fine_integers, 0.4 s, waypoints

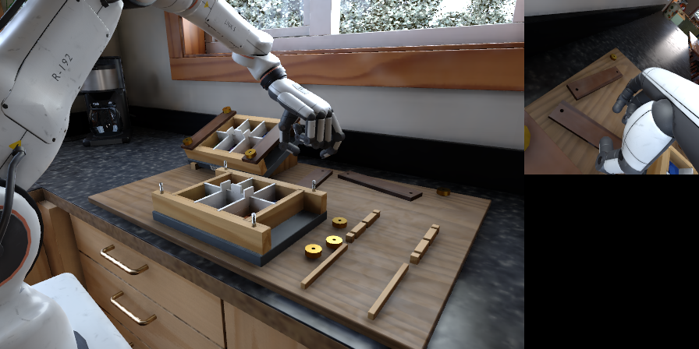R 732 126 91, 2 0 -100, 33 -95 0, 32, tips 23 30 159, 22 104 161, 9 62 106, -14 57 94, -30 55 85. Base. Camera 76 -392 334, 65 68 -33, 72 -70 -3
73205,12591,9111,-30971,-5176,-341,3168,2251,2974,15912,2229,10372,16065,883,6172,10575,-1397,5711,9412,-3038,5543,8515,0,0,0

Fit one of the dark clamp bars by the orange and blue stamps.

73269,12424,2159,-31147,-4215,-6,3146,2202,2966,15931,2205,10368,16067,850,6176,10574,-1484,5717,9360,-2948,5550,8473,-11,-15,0
